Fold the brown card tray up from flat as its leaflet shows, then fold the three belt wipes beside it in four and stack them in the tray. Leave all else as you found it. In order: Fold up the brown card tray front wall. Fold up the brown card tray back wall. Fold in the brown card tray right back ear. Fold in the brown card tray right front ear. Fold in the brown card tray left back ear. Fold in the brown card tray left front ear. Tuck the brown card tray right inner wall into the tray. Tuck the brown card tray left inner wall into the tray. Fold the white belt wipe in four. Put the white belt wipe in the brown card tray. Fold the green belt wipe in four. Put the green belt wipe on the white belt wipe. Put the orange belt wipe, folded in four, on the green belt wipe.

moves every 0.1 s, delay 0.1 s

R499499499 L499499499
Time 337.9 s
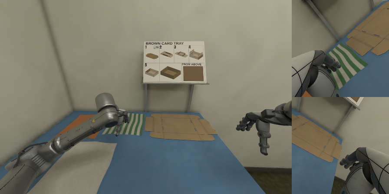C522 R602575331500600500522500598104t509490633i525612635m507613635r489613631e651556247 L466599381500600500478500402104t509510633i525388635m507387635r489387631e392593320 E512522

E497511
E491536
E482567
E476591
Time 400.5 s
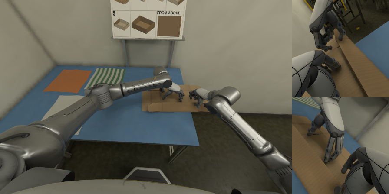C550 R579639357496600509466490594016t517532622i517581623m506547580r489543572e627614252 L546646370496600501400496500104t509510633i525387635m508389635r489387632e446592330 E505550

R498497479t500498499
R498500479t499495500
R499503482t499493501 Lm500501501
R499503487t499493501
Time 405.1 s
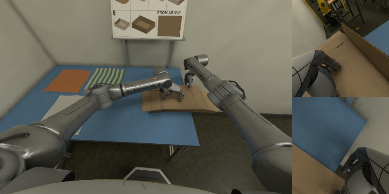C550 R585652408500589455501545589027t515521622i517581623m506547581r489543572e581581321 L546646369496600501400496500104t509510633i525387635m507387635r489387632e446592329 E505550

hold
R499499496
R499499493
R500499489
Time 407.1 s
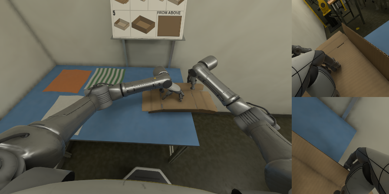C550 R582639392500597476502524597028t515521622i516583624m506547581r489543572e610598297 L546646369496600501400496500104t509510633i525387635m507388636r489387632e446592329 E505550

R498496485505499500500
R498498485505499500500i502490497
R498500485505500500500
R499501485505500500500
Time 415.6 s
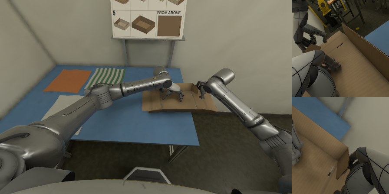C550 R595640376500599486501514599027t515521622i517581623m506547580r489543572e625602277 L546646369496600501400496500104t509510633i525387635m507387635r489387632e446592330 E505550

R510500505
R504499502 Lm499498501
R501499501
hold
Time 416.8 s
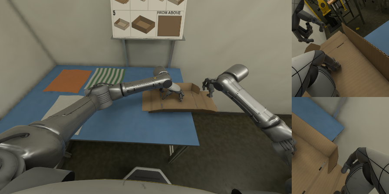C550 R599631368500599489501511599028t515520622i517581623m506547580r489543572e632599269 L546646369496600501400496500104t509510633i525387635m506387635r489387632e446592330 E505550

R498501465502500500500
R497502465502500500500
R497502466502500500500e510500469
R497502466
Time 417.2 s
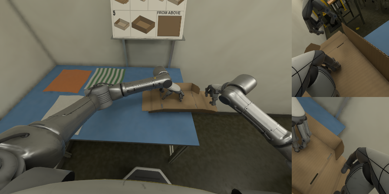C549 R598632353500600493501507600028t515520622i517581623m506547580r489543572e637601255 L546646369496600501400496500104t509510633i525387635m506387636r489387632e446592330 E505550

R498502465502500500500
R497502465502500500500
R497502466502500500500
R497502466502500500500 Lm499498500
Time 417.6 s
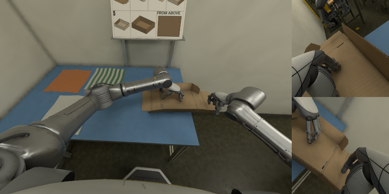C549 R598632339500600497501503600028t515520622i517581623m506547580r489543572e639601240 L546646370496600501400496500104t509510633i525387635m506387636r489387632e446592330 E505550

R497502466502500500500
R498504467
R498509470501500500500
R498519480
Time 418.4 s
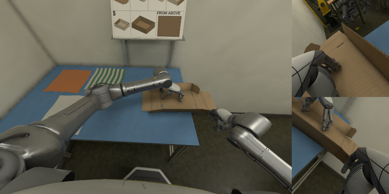C549 R596645323500600500501500600028t515520622i517581623m506547581r489543572e636606219 L546646370496600501400496500104t509510633i525387635m506387635r489387632e446592330 E505550

R505501505
R509497508
R510496511
R509495513
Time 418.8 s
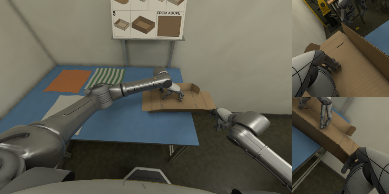C549 R600645326500600500501500600028t515520622i517581623m506547580r489543572e637605221 L546646370496600501400496500104t509510633i525387635m507387635r489387632e446592330 E505550

R506496514 Lm499499502
R504495516i500501500
R502496516
R500496517
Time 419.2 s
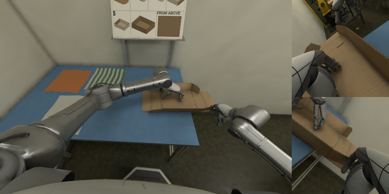C549 R602643333500600500501500600028t515520622i517581623m506547580r489543572e638604228 L546646370496600501400496500104t509510633i525387635m506387636r489387632e446592330 E505550

R498498517
R496498516
R495498516 Lm500498500
R493498515
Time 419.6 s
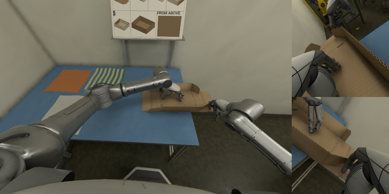C549 R601642340500600500501500600028t515520622i517581623m506547581r489543572e637605235 L546646370496600501400496500104t509510633i525387635m506387636r489387632e446592330 E505550

R491498514
R489498513i499501500
R486498511
R484499508
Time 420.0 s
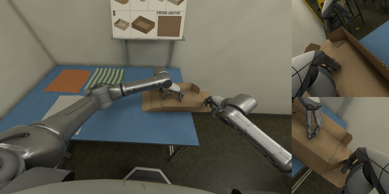C549 R597642346500600500501500600028t515520622i516582623m506547581r489543572e634608242 L546646370496600501400496500104t509510633i525387635m507387635r489387632e446592330 E505550

R484498506
R483498503
R483499501 Lm499498501
R486499501
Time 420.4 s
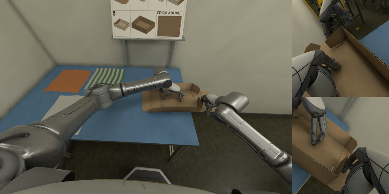C549 R590642347500600500502500600029t515520622i516582624m506547580r489543572e631611246 L546646370496600501400496500104t509510633i525387635m507387635r489387632e446592330 E505550

R490499501
R494499500
hold
hold
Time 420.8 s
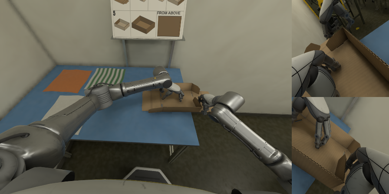C549 R587641348500600500501500600029t515520622i516582624m506547580r489543572e630612248 L546646370496600501400496500104t509510633i525387635m507387635r489387632e446592330 E505550

hold
R496500499t500503500i500497500
R493500499t501507500i501493500 Lm499499500
R492500499t501509500i501490500
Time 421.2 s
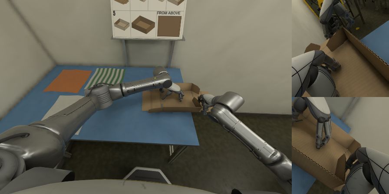C549 R586641348500600500501500600024t515523622i517579624m506547580r489543572e629612248 L546646370496600501400496500104t509510633i525387635m507387635r489387632e446592330 E505550

R491500499t502511500i502489500
R491500499t501504500i501495500 Lm499499501
R492500499t500502499i500498499m500500499r500500499
R492500500t500502498i500499498m500500496r500500497
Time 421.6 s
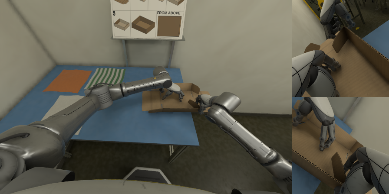C549 R583642347500600500501500600014t516529622i518571624m506547580r489543571e628614249 L546646369496600501400496500104t509510633i525387635m506387635r489387632e446592330 E505550

R491500500t500501499r500500497
R491500499t500502500m500500497r500500497 Lm499499502
R491500499t500503500i500499500m500500497r500500497
R491500499t500503499m500500497r500500497
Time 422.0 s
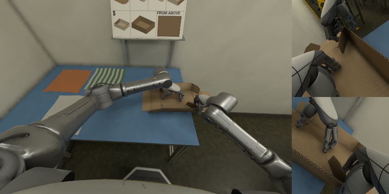C549 R579642347500600500501500600012t516530622i518571622m507547575r489544567e626615251 L546646370496600501400496500104t509510633i525387635m506387636r489387632e446592330 E505550

R492500499t500504499i500496500m500500497r500500497
Rt500502499i500498500m500500497r500501497
Rt500502500m500501498
Rt500503500i500499500r500501499
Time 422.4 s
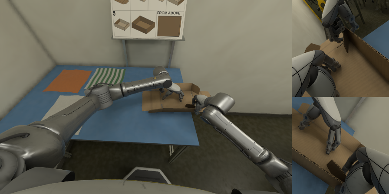C549 R578642347500600500501500600011t517531621i518569623m507547572r489544564e625616251 L546646370496600501400496500104t509510633i525387635m506387636r489387632e446592330 E505550

Rt500503500 Lm500498500
Rm500500501
R499499501i500498500r500500501
R499499503
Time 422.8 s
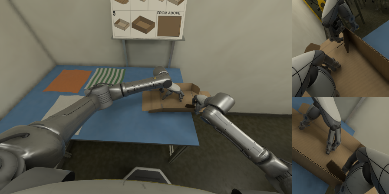C549 R578642347500600500501500600010t517532622i518568623m507548572r489545563e625616251 L546646370496600501400496500104t509510633i525387635m507387635r489387632e446592330 E505550

R499500504t500503500
R499500503t500504499
R499500502t500504499
Rt500504499i500497499
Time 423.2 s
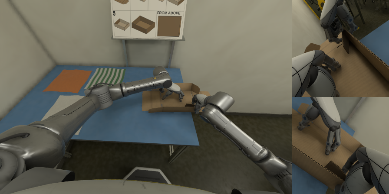C549 R577642348500600500501500600009t517533622i518568623m507548572r489545564e625616252 L546646370496600501400496500104t509510633i525387635m507387635r489387632e446592330 E505550

Rt500504499m500500499r500500499
R499499500t500505499i501496499m500500498r500501498 Lm499499501
Rt500505499m500500497
Rt500506499i501496499r500501498
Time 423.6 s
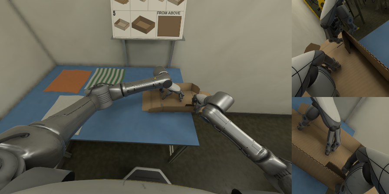C549 R577642348500600500501500600006t517534621i519565623m507548570r489546562e625616253 L546646370496600501400496500104t509510633i525387635m506387635r489387632e446592330 E505550

Rt500506498m500501498r500501498
Rt500506499
Rt500507498i500497499
Rt500505499
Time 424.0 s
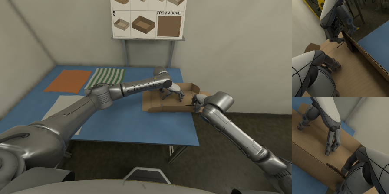C549 R577642348500600500501500600002t518537621i519563622m507549568r489547561e625616253 L546646370496600501400496500104t509510633i525387635m506387635r489387632e446592330 E505550

Rt500503499i500499500
Rt500502500i500500501
Rt500501500i500501501m500499502r500499502
Ri500501501m500499504r500499503
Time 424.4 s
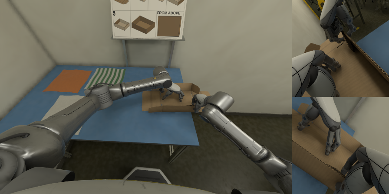C549 R577642348500600500501500600002t518537622i519563623m507549569r489546561e625616253 L546646370496600501400496500104t509510633i525387635m506387635r489387632e446592330 E505550

Rt499500500m500499505r500498504
Ri500501500m500499504r500499504
Rm500500504r500499504
Rm500500503
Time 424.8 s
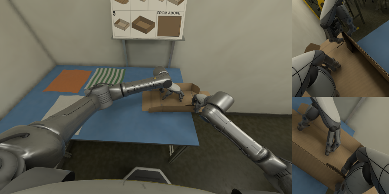C549 R577642349500600500501500600003t517536622i519565623m507547574r489544566e625616253 L546646370496600501400496500104t509510633i525387635m506387635r489387632e446592330 E505550

Rm500500503r500499502 Lm500499502
Rm500500503r500500502
hold
Rt500501500m500500502r500500501
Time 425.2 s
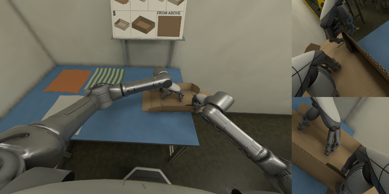C549 R577642349500600500501500600004t517536622i519565623m507547577r489544569e625616253 L546646370496600501400496500104t509510633i525387635m507387636r489387632e446592330 E505550

Lm500499500
Rt500501500
Rm500500501r500500501
hold
Rm500500501 Lm499499501
hold
Rm500500501
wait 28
R502500499
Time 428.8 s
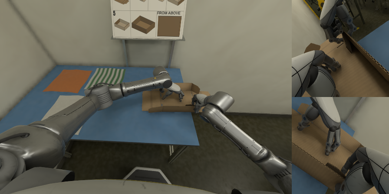C549 R577642349500600500501500600004t517535622i519565623m507547578r489544570e625616253 L546646370496600501400496500104t509510633i525387635m506387635r489387632e446592330 E505550

R505500499t500501500
R509499498t500499500 Lm500499500
R512499497i500501500
R512499498t500499500
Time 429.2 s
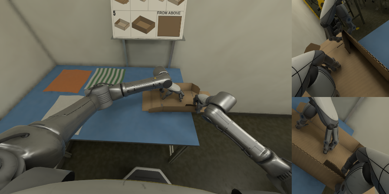C549 R581642348500600500501500600006t517534622i519565623m507547578r489544570e627615250 L546646370496600501400496500104t509510633i525387635m507387635r489387632e446592330 E505550

R512499499t500499500i500502500 Lm500500501
R512499500t500498500i500502500
R512498500t499495500i499506500
R512498500t498491499i498509500m500500501r500500501
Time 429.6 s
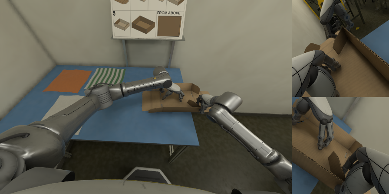C549 R586641348500600500501500600011t516531623i519569624m507547579r489544570e629612248 L546646370496600501400496500104t509510633i525387635m507387635r489387632e446592330 E505550

R512499499t498487499i498511500 Lm499500502
R512500499t499491500i499509500
R511500499m500500501
R511500498
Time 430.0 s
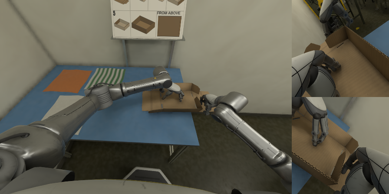C549 R592642347500600500501500600028t515519622i517581624m507547580r489544571e632610246 L546646370496600501400496500104t509510633i525387635m506387635r489387632e446592330 E505550

R511500497
R511500495
R510500494 Lm500499501
R510500493
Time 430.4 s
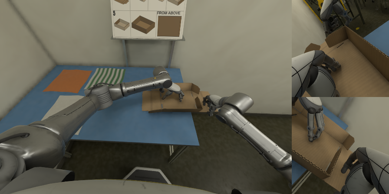C549 R597642346500600500501500600029t515519622i517581624m507547580r489544571e634608242 L546646370496600501400496500104t509510633i525387635m506387635r489387632e446592330 E505550

R509500493
R507500494
R504500495
R502500497
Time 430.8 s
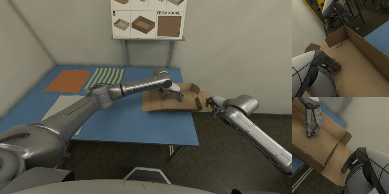C549 R600642343500600500501500600029t515519622i517581624m507547580r489544571e636607238 L546646370496600501400496500104t509510633i525387635m507387635r489387632e446592330 E505550

hold
hold
hold
R500493500t499498502i499503502 L497498499
R500486500t498494505i499507505 L496488499
